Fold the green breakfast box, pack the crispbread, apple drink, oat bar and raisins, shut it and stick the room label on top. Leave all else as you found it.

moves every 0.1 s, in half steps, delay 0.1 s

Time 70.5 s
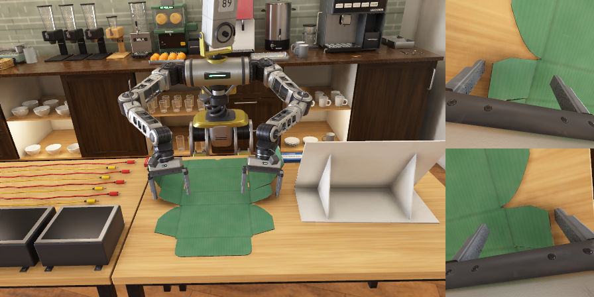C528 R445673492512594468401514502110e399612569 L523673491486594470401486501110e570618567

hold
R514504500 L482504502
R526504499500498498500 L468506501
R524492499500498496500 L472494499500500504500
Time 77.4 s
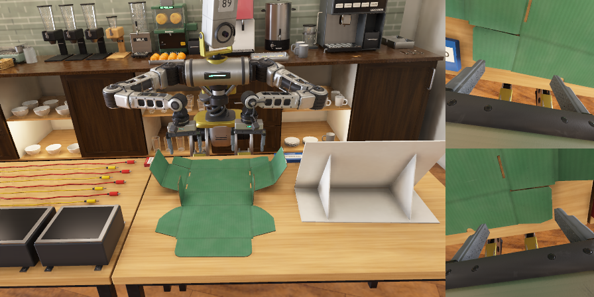C528 R451664558507600500400507501110e379607582 L518664557493600500400493501109e590617579

R478556502500500492500 L522554500500500508500
L508520500
hold
hold
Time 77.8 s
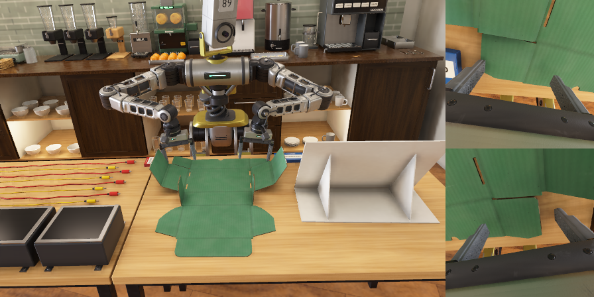C528 R446674558514599500401514501110e374611589 L523674557486599500401486501109e596620587

hold
hold
L498500500
hold
hold
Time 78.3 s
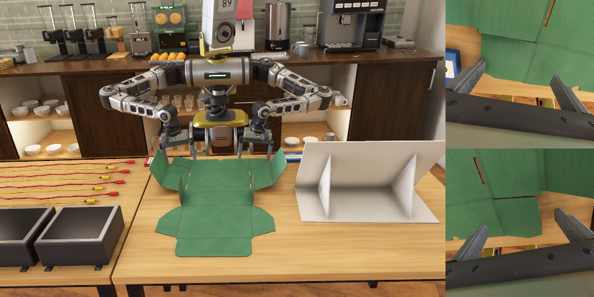C528 R446674558514599500401514501110e374610589 L523674557486599500401486501109e596620586

hold
L500480500
L500456500
L500424498
L498406496
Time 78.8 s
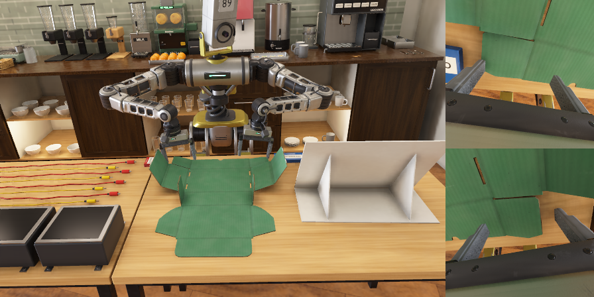C528 R446674558514599500401514501110e374610589 L523670557486599500401486501109e596618586

L484412480498502498500
L469436457494502496500
L451466431490500492500e437476441
L438488413486500490487
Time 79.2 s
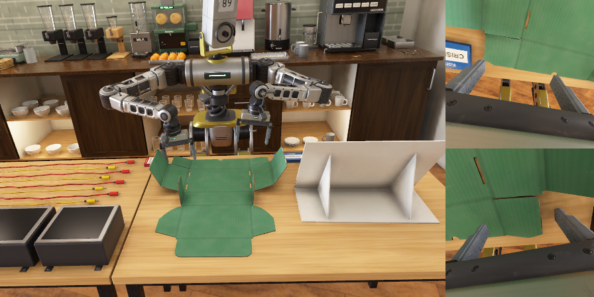C528 R446674558514599500401514501110e374610589 L519652552487599498401488502109e592612579

L432498405484502490500
L432502405484502490500
L442516415486500490500
L451536431488500492500
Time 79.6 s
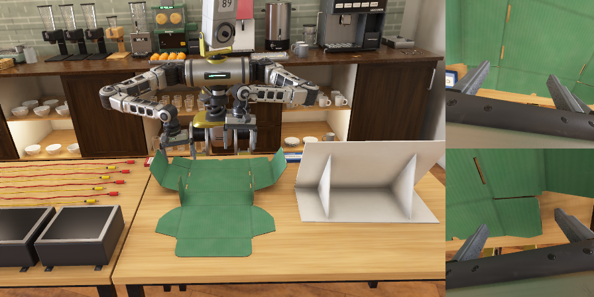C528 R446674558514599500401514501110e374611589 L504651531496599487400497503096e569609565

L471570457
L488596482
L498600496498502500500e498542508
L500584500e500532508
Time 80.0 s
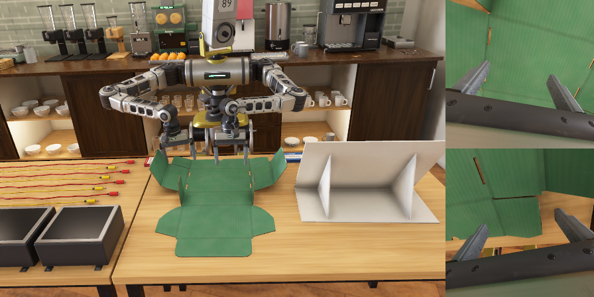C528 R446674558514599500401514501110e374611589 L499663523499599484400500503096e564614564

L500556500498500500500
L500534500
L500522502
L500518500
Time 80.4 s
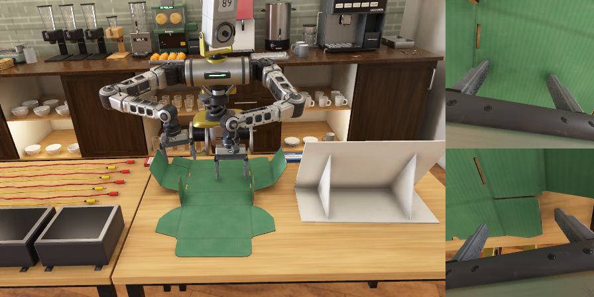C528 R446674558514599500401514501110e374610589 L499677523500599483400500504096e563619565

L502520500
R502502498 L502526500
R514502498500502500500 L502528500
R524502501500504500500
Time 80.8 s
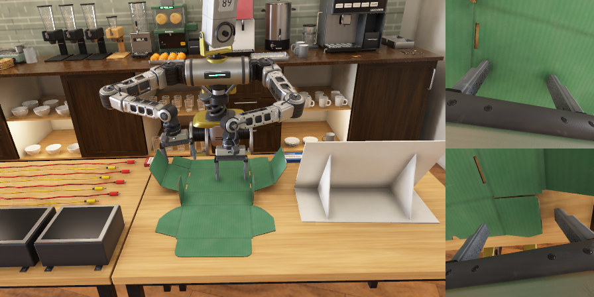C528 R446674558514599499401514501110e374610589 L499677523499598482400500504096e563620565

R518500500502504500500
R506500498
hold
hold
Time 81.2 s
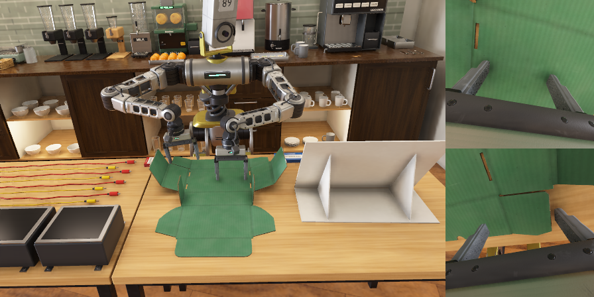C528 R449674558514599500401514504110e376611586 L499677523499598482400500504096e563620565

hold
R500502496500500500500
R500502494
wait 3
R516500496
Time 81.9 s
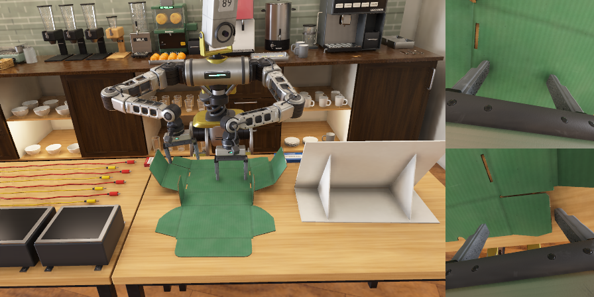C528 R449674558514599499401514504110e376611586 L499677523499598482400500504096e563620565

R530498497
R528488497500500496500
R524476497500500490494
R524468497500500488500 L500528502
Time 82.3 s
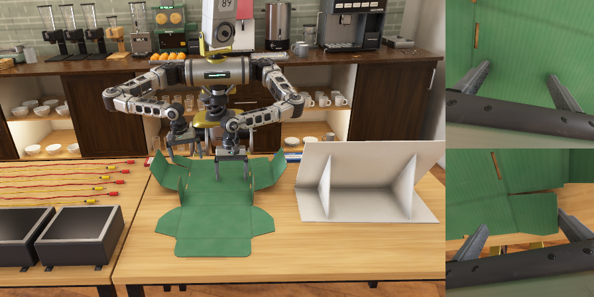C528 R453672558514599499401515504110e378611584 L499677523499598482400500504096e563620565

R522464496500500488481
R522464496500500490500
R524470497500500494480
R530476497500500494500
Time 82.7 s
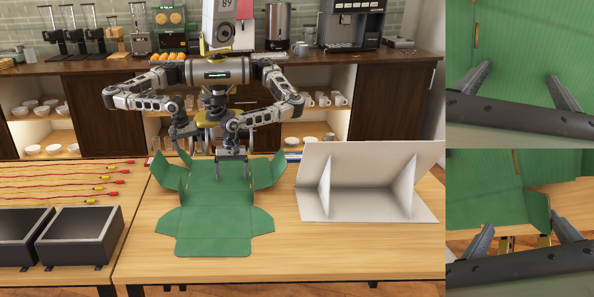C528 R459663558522598499403522504070e379609582 L499677523499598482400500504096e563620565

R536484497500498490485
R544492495500500488500
R548504495500500486491
R550516495498500484500
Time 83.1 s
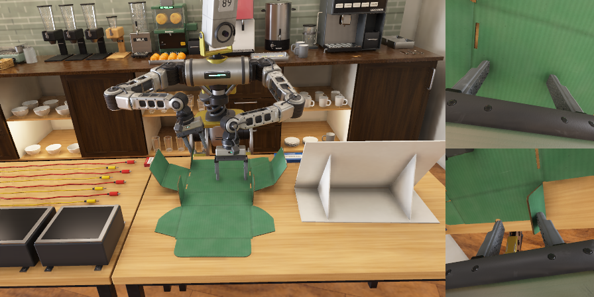C528 R467661557528596499404528504046e382609580 L499677523499598482400500504096e563620565

R546524495498500484500
R526530497500500488500
R506532498
R496538498e500510504
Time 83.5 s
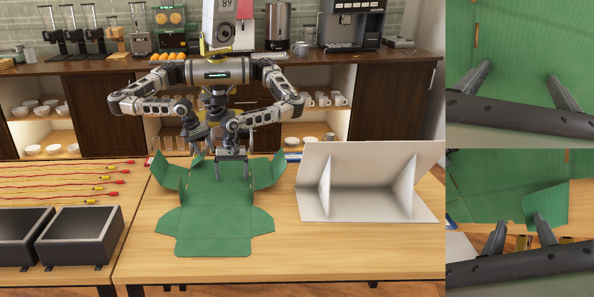C528 R474666557537593498407537503046e385614578 L499677523499598482400500504096e563620565

R498542498500500500497
R498538498
R496528498
R496516498
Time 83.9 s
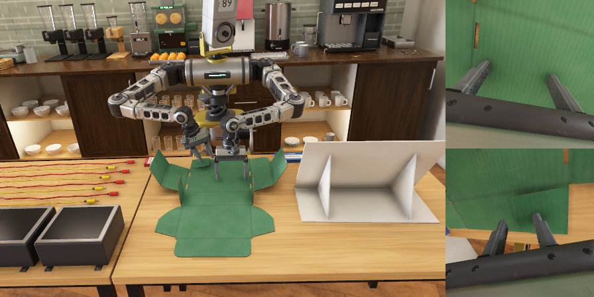C528 R474673557538593498407538503043e385617579 L499677523499598482400500504096e563620565

R494506498502500504500
R478478498502500516500
R462450499501500526522 L500526502
R464452497502500522500 L500514502
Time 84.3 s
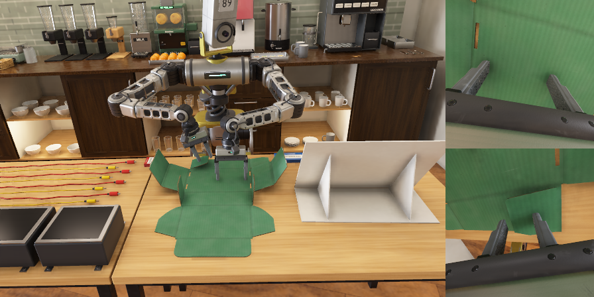C528 R470668557528596498404528503048e385613578 L499677523499598482400500504096e563620565

R468474497502500520500 L500498502
R460478495501500524500 L500464502
R450468495501500530500 L500426500
R456456491501500528500 L502404500e504450490
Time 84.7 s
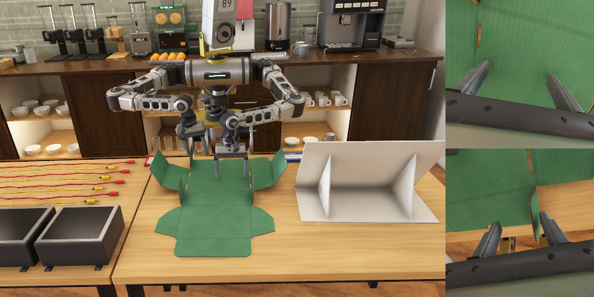C528 R462663556514599499401514504064e385609577 L499672523499598483400500504096e563619565

R470450487502500522500 L502406500
R488450484500500514500 L500418500
R500456486 L500436500
R504474492 L500464500
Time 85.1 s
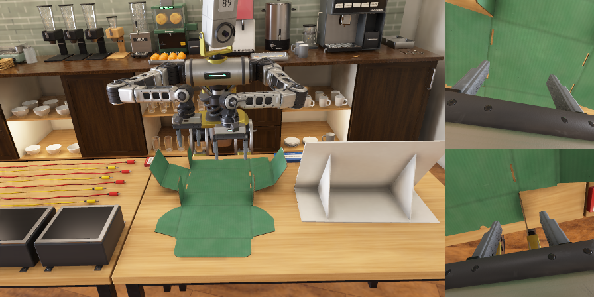C528 R457653554500600499400500504064e388601574 L499653523499598483400500504096e564609563

hold
R500502498
hold
hold
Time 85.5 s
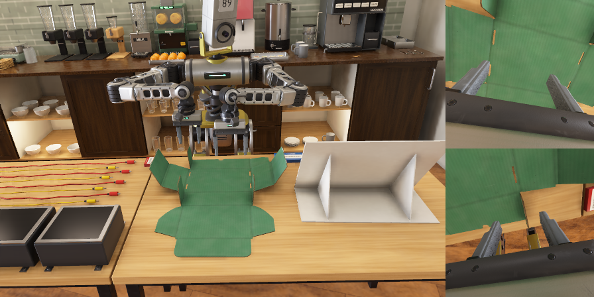C528 R457651553500600500400500504064e389600574 L499650523499598483400500504096e564607563

hold
hold
R500500502 L500502500
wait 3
R506500488 L510500510502500500500
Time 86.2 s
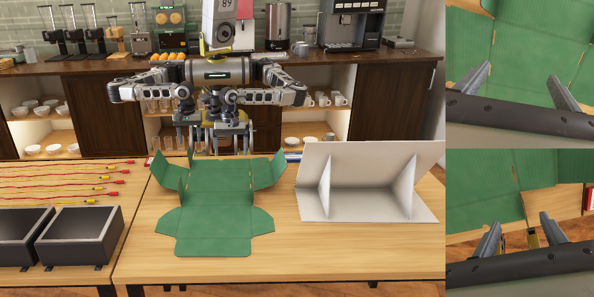C528 R457651553500600500400500504064e389600574 L499650523499598483400500504096e564607563

R515500472496500500500 L523500525504500500500
R531500445490500500500 L545500547508500502500
R544500423486502500532 L561500567510500502513
R552500409484502502500 L572502580512502502500
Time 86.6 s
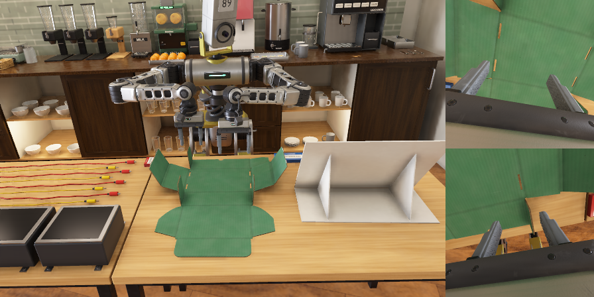C528 R462651545500600495400500504064e395600569 L505650531498599487400499504096e574609567

R552502407484500502500 L576502584514502502500e579502546
R546518421486500500500 L576504584516500500500e579500552
R533542441488500500500 L570512578514500500500e569504553
R519572464 L551538557510500500500e553514547
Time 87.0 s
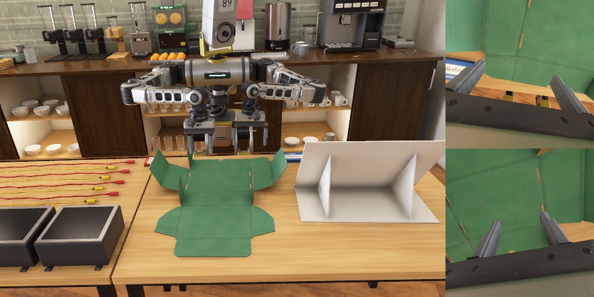C528 R471652528499599486400500505064e406600565 L520651546497600495400497504109e587609575

R508594486 L531564535508500500500
R502594498 L514576516
R498578500 L504570506
R498550500 L500542502
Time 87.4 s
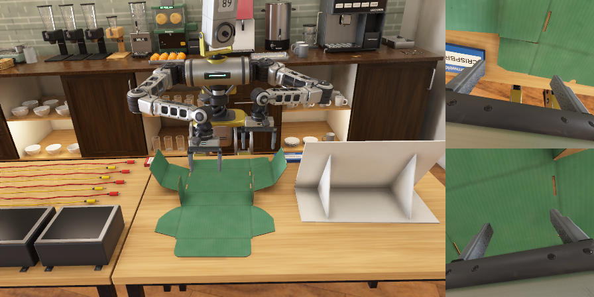C528 R474671524499599483400500504096e410610564 L527664555497600500400497504109e595615583

R500530500 L500516500
R500520500
R500518500
R500520500
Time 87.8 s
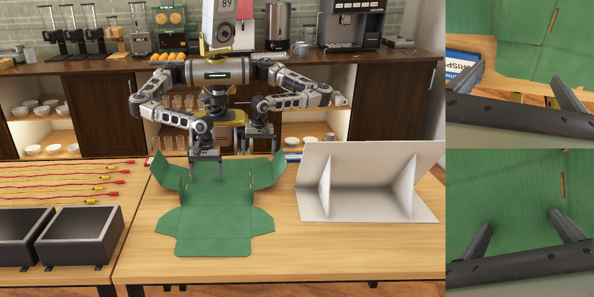C528 R474677524499599483400500504096e410612564 L527668555497600500400497504109e595616584

R500526500500500500500
L498512498
L498526498
L498540498
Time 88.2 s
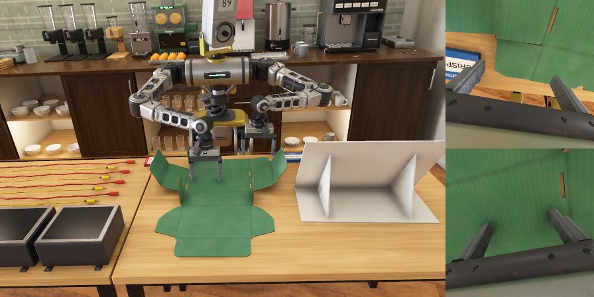C528 R474677524499598482400500504096e410612564 L527669555497600500400497504109e595616584

L498546498
L496540498
L496528498
L494514498
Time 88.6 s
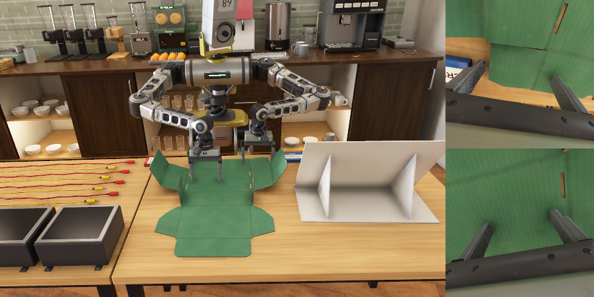C528 R474678524499598482400500504096e410612564 L526677555497600500400497504109e594620584

L490508498
L486508498
L486506498
hold
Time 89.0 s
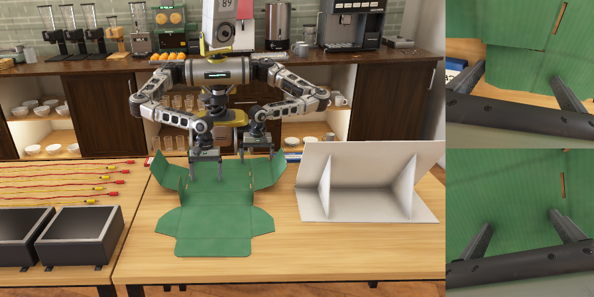C528 R474678524499598482400500504096e410612564 L525678555498600500400498504109e593621583

L494504498
L494498500
L494488500
L490474500
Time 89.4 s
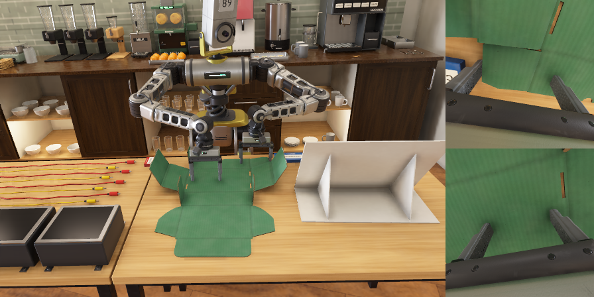C528 R474678524499598483400500504096e410612564 L525678555498600500400498504110e592621583

R500526500 L488464500500500498500
L482460500500500496500
L476458497e477478473
L472458497
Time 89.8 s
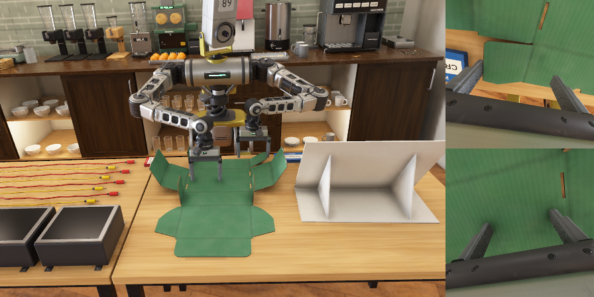C528 R474678524499598482400500504096e410612564 L522670555499600500400499504109e590619580

L474462499500500504500
L504480498502500510500
L536506495502502516500
L546546495502500518500
